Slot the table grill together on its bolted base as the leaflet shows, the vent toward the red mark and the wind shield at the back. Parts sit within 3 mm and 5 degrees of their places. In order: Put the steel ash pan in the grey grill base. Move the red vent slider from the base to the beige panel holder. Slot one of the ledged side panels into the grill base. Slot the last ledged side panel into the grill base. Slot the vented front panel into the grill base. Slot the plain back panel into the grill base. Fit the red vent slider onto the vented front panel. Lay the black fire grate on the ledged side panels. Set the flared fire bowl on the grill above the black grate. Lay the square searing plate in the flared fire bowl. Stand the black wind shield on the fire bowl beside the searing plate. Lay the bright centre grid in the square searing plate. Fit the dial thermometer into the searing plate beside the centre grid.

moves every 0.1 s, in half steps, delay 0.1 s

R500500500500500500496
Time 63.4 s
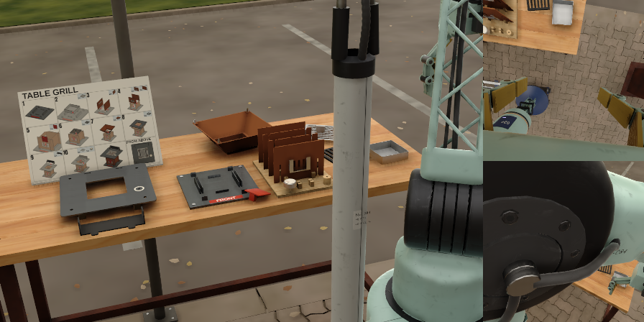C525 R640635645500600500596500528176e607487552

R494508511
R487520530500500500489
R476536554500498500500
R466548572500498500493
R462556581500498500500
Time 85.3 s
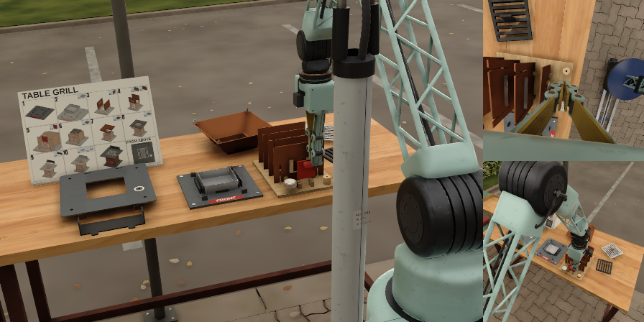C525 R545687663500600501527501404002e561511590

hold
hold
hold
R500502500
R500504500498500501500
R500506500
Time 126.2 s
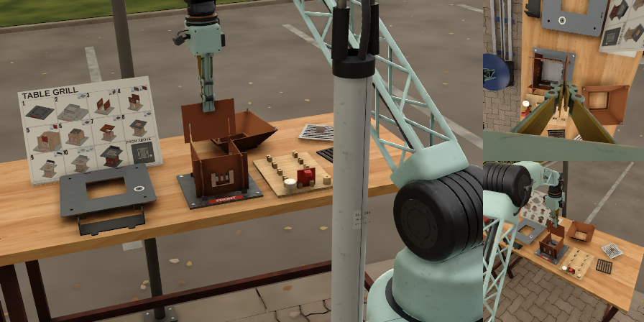C525 R468650685500600499473501596003e523525590

R502522499
R500530500
R500546500
R500558500
R500556500
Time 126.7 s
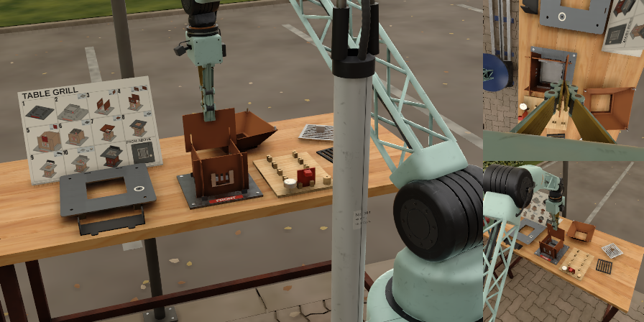C525 R468659685500600499473501596003e522528592

R500544500
R502544499
R502554499
R500556500
R500544500
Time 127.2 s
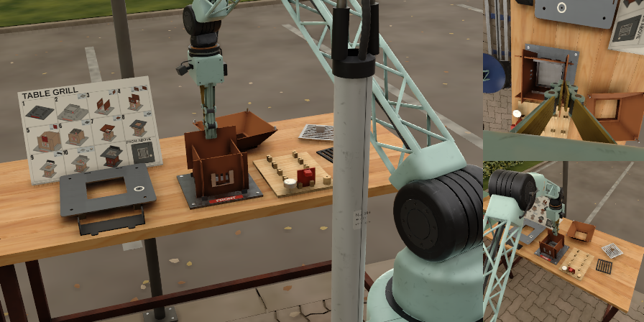C525 R468673685500600499473501596003e520533596

R500528500
R500520500
R500510500
hold
hold
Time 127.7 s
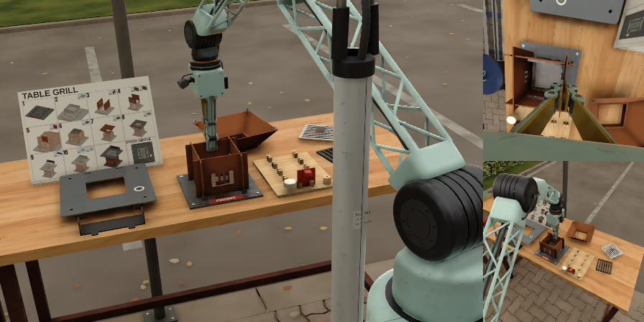C525 R468681686500600499473501596003e518536598

R500502500500500500516
hold
hold
hold
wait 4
R500478500
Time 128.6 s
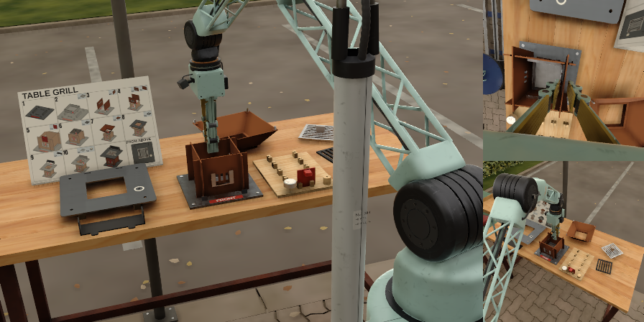C525 R468682686500600499473501596022e518537598

R502456499500502500500
R513438494500508500500
R526442489500516500504
R545458482500526500500
R559474476500534500505
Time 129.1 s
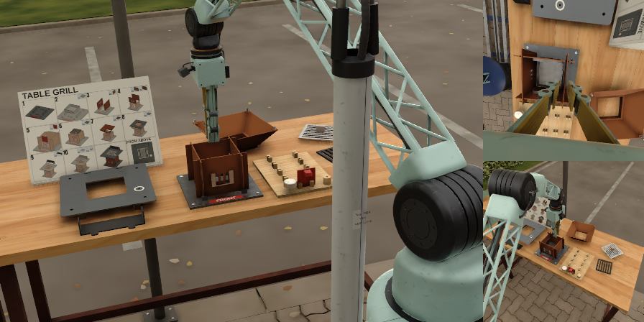C525 R470671684500600500478500598023e522530594

R567488472497538499500
R566490471497538499500
R565494473497538499500
R563498474499538498504
R559500476499538498500
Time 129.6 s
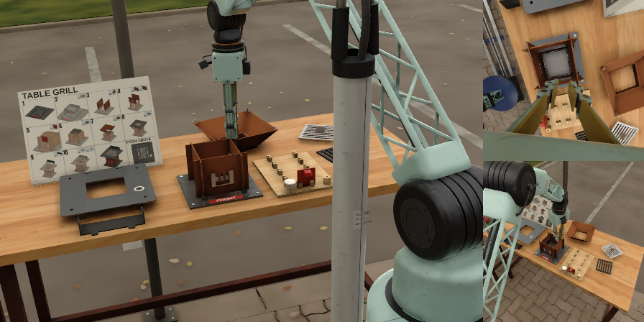C525 R487667678499600501511500599028e532519588

R557500477499538498500
R557502477497538499500
R557504475497536497503
R557504477498536496500
R557506477499538498500
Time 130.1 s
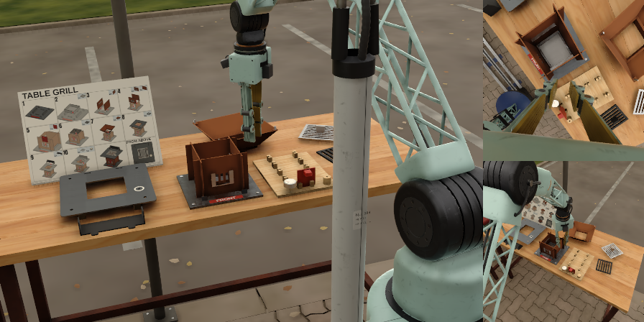C525 R502668671499600501544500590035e540512584

R558506474499538498500
R559508476499538498504
R557508477499538498500
R557508475499538498500
R558512474499536498500
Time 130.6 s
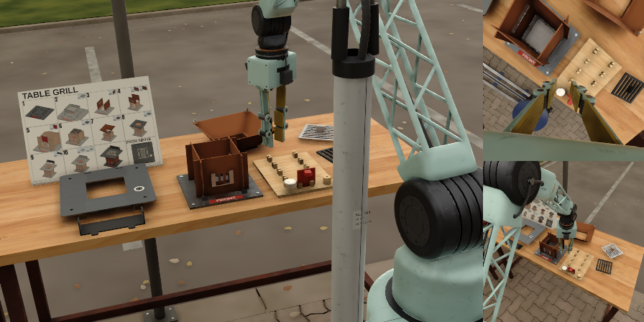C525 R517670665499600501572500570039e548507581

R560516473497536499500
R563518474499538498500
R565520473499538498500
R558530474500534500500
R552538479500530500500
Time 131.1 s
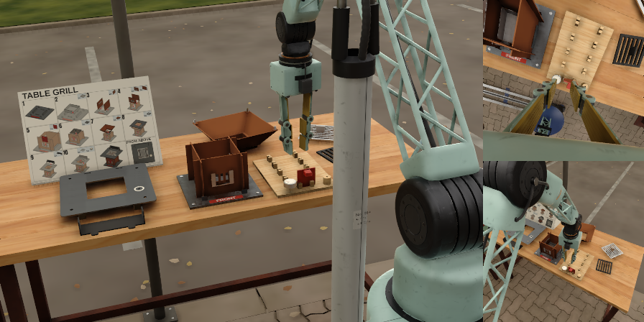C525 R531673659499600502589500545039e556504579

R531538486499520498500
R513530494498510496500
R502522499
R500514500499500498500
R500506500
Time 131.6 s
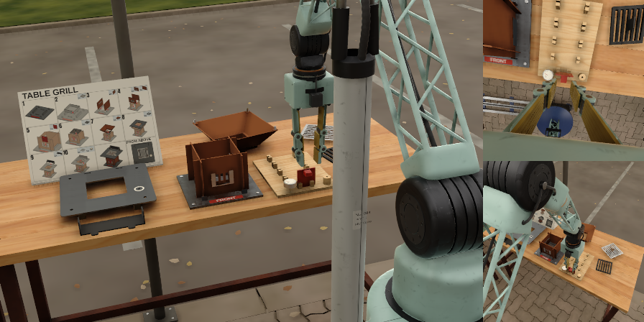C525 R540682655500600501596500527039e558506582

R500504500
hold
hold
hold
R500514500
R500528500
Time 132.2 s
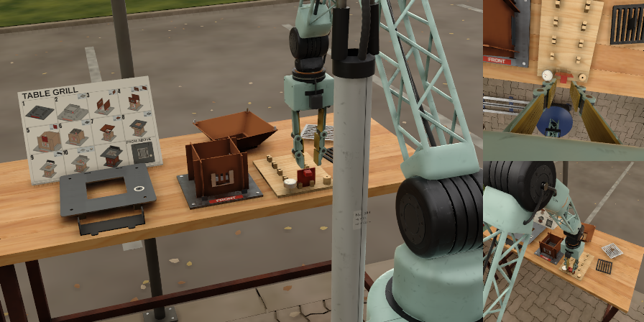C525 R540683655500600501596500527039e558506583

R500538500
R500534500
R499530498
R500528500
R500516500
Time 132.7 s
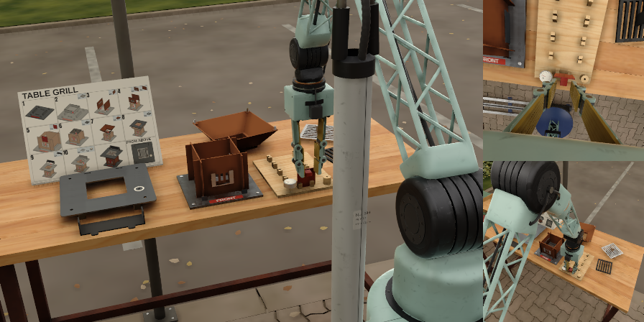C525 R540691655500600501596500527039e557510588

hold
hold
R500500500500500500461
hold
hold
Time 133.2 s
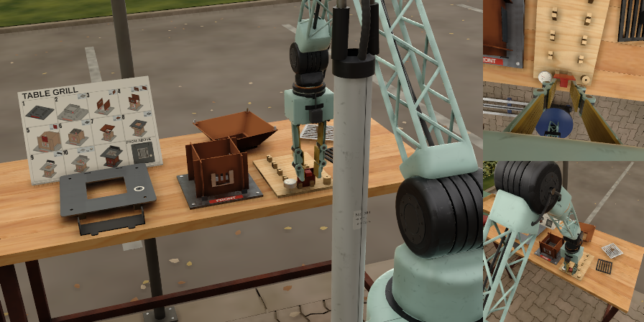C525 R540693655500600501596500527039e556512589

hold
hold
hold
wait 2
R500478500
R498454501
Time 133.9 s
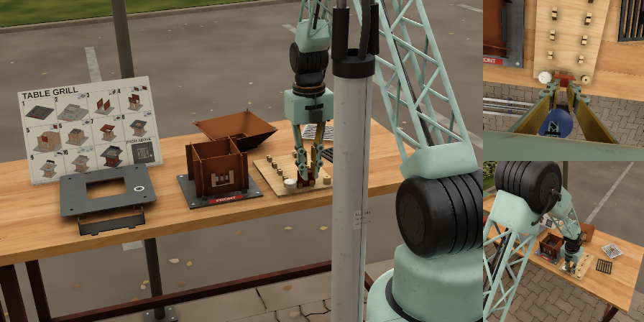C525 R540693655500600501596500527019e556512589

R491430495
R480424489
R460420479
R442416469
R427424465
